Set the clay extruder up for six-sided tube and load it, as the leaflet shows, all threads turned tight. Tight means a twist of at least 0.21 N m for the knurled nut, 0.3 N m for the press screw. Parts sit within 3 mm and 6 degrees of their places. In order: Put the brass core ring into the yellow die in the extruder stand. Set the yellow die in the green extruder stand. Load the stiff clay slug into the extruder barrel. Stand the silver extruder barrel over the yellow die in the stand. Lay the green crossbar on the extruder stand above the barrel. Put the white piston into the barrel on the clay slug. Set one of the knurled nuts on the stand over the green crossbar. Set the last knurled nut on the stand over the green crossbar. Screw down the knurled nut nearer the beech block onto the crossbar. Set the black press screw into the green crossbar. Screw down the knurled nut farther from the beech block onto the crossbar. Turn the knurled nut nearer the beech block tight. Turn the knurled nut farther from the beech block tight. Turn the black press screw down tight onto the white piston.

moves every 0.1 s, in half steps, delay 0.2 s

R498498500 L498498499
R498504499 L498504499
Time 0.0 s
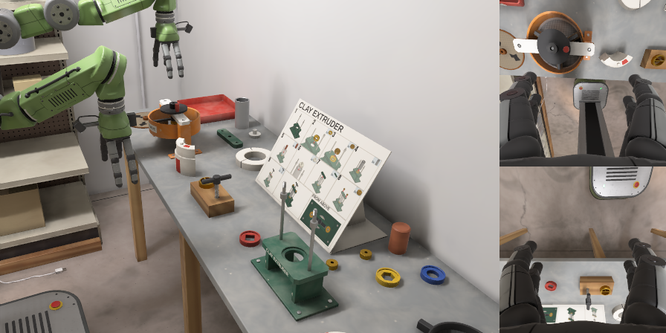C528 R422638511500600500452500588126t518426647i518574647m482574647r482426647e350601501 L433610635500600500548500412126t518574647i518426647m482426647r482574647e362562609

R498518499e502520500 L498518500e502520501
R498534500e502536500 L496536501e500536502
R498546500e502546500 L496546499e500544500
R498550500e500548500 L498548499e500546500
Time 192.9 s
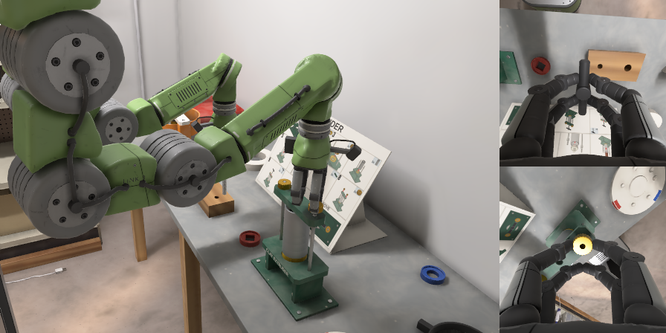C528 R533625456500600500473500404023t519481646i518520647m482506641r482494642e476583408 L486647537500600499451501587008t519513646i518489646m482489646r482512646e426600491

R498502499i499474489
hold
hold
R501502506500548500500
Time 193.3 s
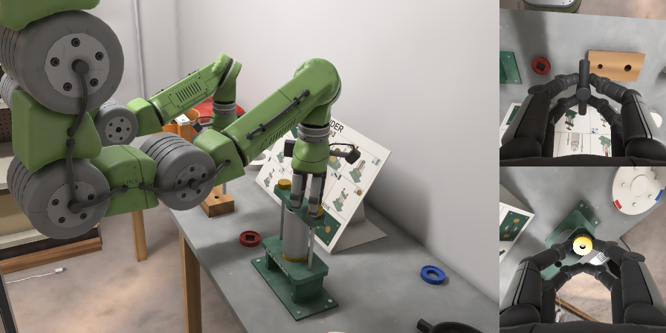C528 R533627456500600500473500404023t519481646i518520647m482506641r482494642e475584408 L486647537500600499451501587008t519513646i518489646m482489646r482512646e426600491

R507502511500596500500
R509502512500614500500
R513502511500616500500e518510514
R516502506502616500500e515502511
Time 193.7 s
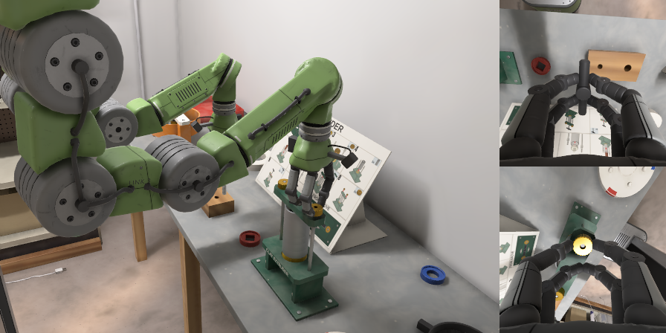C528 R534627458501600499433500426023t519481646i518520647m482506641r482494642e477586410 L486647537500600499451501587008t519513646i518489646m482489646r482512646e426600491

R515502502502614500500
R516502500502614500500e516502506
R517502496502616500500e513498503
R516502492500616500500e513502501
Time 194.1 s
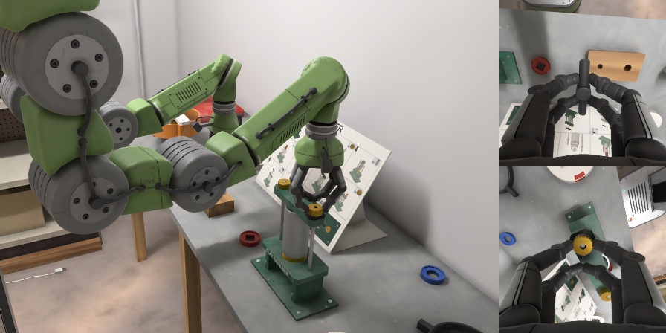C528 R538627459500600500400500503023t519481646i518520647m482506641r482494642e480587412 L486647537500600499451501587008t519513646i518489646m482489646r482512646e426600491

R513502488500616500500e510504499
R511502485500616500500e505502497
R508502483500616500500e502502493
R506502482500616500500e500502492
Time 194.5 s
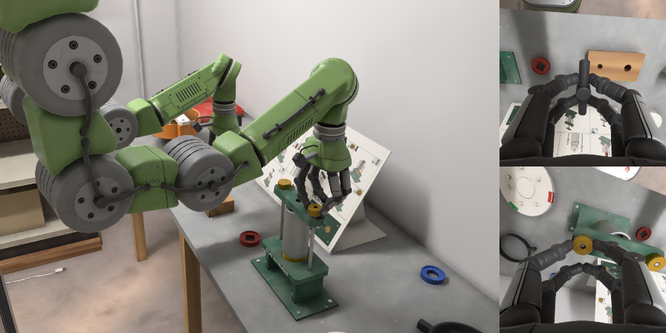C528 R541627457500600500438500578023t519481646i518520647m482506641r482494642e483587412 L486647537500600499451501587008t519513646i518489646m482489646r482512646e426601491

R501502481500616498500e496502491
R497502480500618498500e493504489
R495502481500616500500e491504488
R492502484500616500500e489502488
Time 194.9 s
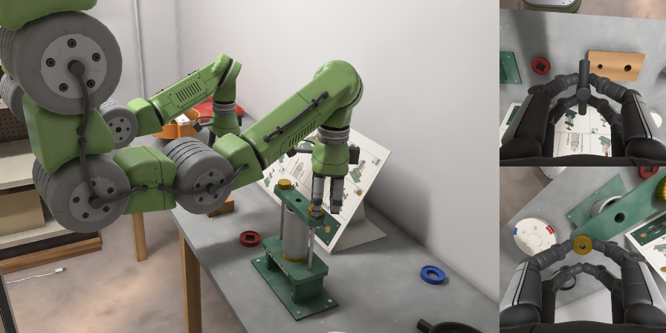C528 R542627454500600500520500598023t519481646i518520647m482506641r482494642e482587411 L486647537500600499451501587008t519513646i518489646m482489646r482512646e426600491

R488502487500616498500e487500489 Le505510503
R484502488500618498500e485500489
R483504492500616500500t500514495i499481493m500493497r500507497
R483504496500616500500t500505499i500493498m500498499r500502499
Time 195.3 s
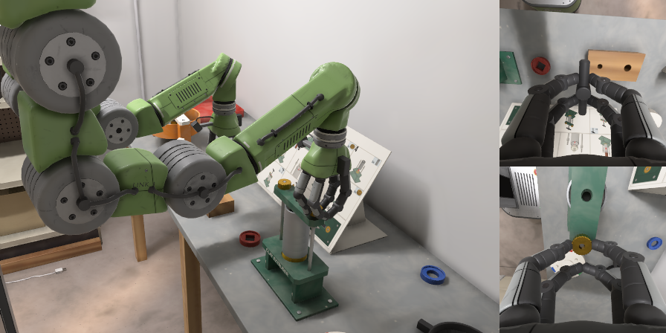C528 R540627451500600500588500548023t519480646i518519646m482506641r482494642e480587408 L486647537500600499451501587008t519513646i518489646m482489646r482512646e426601492

R483502498500608500500t500499500i500501500m500501500r500499500
R487502499500568500500t500499500i500501500m500501500r500499500
R496504499500526500500t500499500i500502500m500502500r500498500
R498502499t500498500i500502500m500502500r500498500
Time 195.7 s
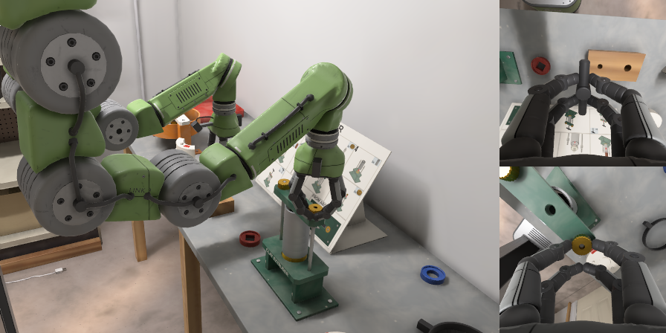C528 R536627450500600500595500470026t519478647i518520647m482507642r482493642e478591407 L486647537500600499451501587008t519513646i518489646m482489646r482512646e426601492

Rt500495499i500505499m500508501r500492501
Rt500494500i500505500m500513503r500487503 L498496499
Rt500497500m500514504r500486504
Rt500501500m500511503r500489503
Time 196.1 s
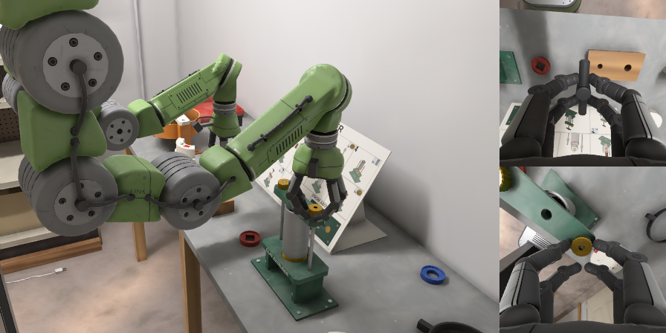C528 R536628450501600500594500465033t519474646i518524646m482511642r482488642e477592407 L486647537500600499451501587008t519513646i518489646m482489646r482512646e426601492

R498498499t500502500m500507502r500493502
hold
hold
R503498497500454500500
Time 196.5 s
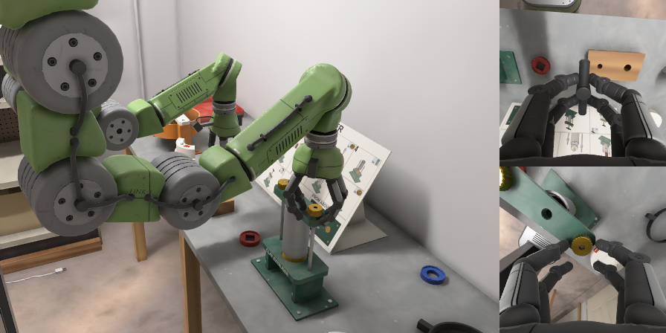C528 R536628450501600500594500465037t519474646i518526647m482524646r482476646e477592407 L486646537500600499451501587008t519513646i518489646m482489646r482512646e426601492

R509498496500408500500
R514498498500394500500r500499500e509472502 Le502502501
R515498502500394500500m500501500
R514498505500394500500
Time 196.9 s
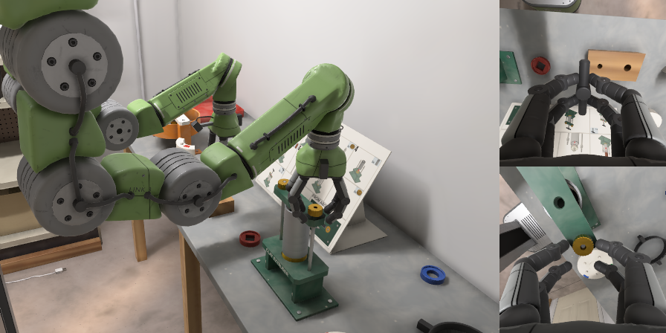C528 R537628450500600500600500509036t519474646i518526647m482525646r482475646e478590407 L486646537500600499451501587008t519513646i518489646m482489646r482512646e426601492

R512500507500392500500
R509498510500392500500
R505498511500392498500
R503498514501392498500e504474507 Le502502501
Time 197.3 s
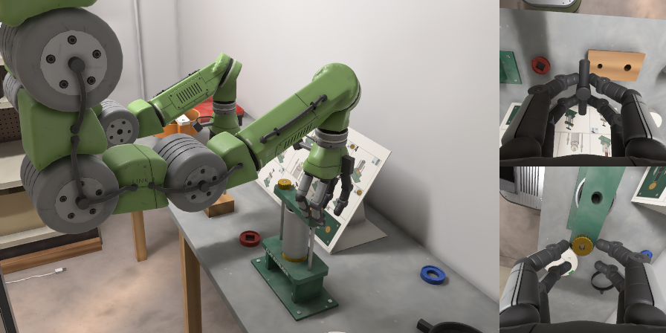C528 R541628452500600500562501579036t519474646i518526647m482526646r482474646e480585408 L486646537500600499451501587008t519513646i518489646m482489646r482512646e426601492

R502498514500394500500
R497498513500394500500
R493500514500392500500
R489498513500392500500
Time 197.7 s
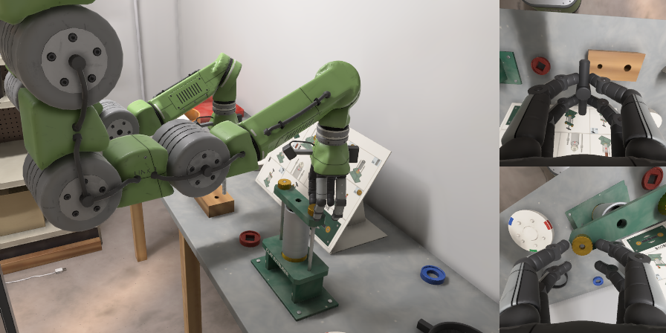C528 R542628455500600500485500599036t519474646i518526647m482526646r482474646e481579410 L486647537500600499451501587008t519513646i518489646m482489646r482512646e426602492

R487498512500394500500
R486500508500394500500
R483498504500392500500e494498500
R482498503500392500500e491506498
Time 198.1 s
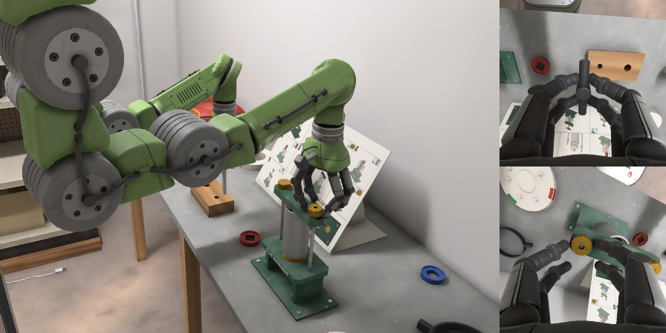C528 R540628458500600499418500557036t519474646i518526647m482526646r482474646e480576411 L486647537500600499451501587008t519513646i518489646m482489646r482512646e426602492

R483498498500394500500e493508498
R482498494500392500500e493510496
R483498492500392500500e492510494
R485500489500392500500e492510494
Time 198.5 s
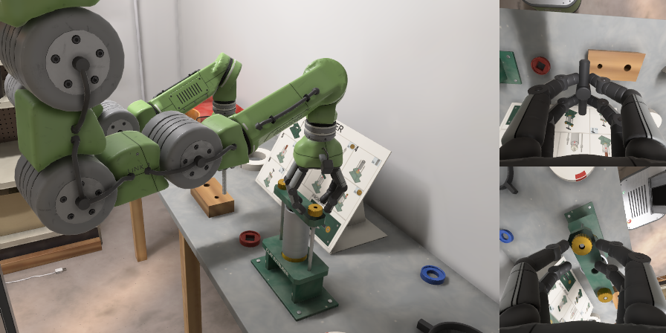C528 R536628459500600500402500478036t519474646i518526647m482526646r482474646e478576410 L486646537500600499451501587008t519513646i518489646m482489646r482512646e426602492

R486500487500392502500e492510494 Le500494500
R490498484500394502500e494510493
R494498483500394500500e494508491
R496500483500392500500e496506493
